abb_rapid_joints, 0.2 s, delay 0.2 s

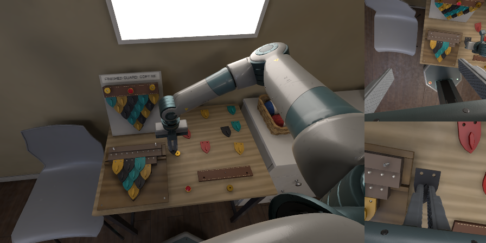R joints 81 30 -114 105 -107 65 -87, 535 -144 76, 0 -1 -100, -23 -97 1, 9. L joints 143 20 -124 71 -42 98 -141, 611 169 690, 0 0 -100, 0 -100 0, 128. Torso joints 828. Base. Head -21 50. Camera 128 -29 769, 59 -24 -77, -37 -93 0
T_ROB_R: MoveAbsJ [80.9,30.5,-114.4,104.8,-106.5,64.9,-86.6], vmax, fine, tool0;
T_ROB_R: g_MoveTo 8.9;
T_ROB_L: MoveAbsJ [142.7,20.0,-123.9,70.8,-41.5,98.0,-140.9], vmax, fine, tool0;
T_ROB_L: g_MoveTo 128.0;
Set_torso [828.5];
Set_base [0.0,0.0,0.0];
Set_head [-21.5,50.0];

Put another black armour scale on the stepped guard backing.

T_ROB_R: MoveAbsJ [79.1,18.3,-112.8,103.1,-107.4,67.4,-74.8], vmax, fine, tool0;
T_ROB_R: g_MoveTo 0.0;
Set_base [0.1,0.0,0.0];
